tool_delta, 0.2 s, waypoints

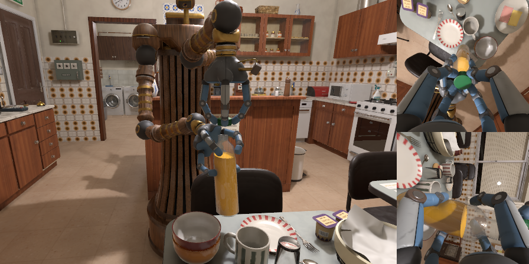R 91 256 667, 36 22 -91, -59 -70 -40, 80, tips 0 -58 178, 40 -4 174, -3 42 175, -58 -1 178. L 81 130 674, 2 100 0, -11 0 -99, 36, tips 0 27 178, 28 -1 178, -1 -29 179, -28 -1 178. Camera 1222, 0 25 97, 100 -1 0

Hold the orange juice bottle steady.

R490485505506494499485t499518495i499501500m500495498r526492492 L500500499500500500485t498483491i478501489m498529483r520496490
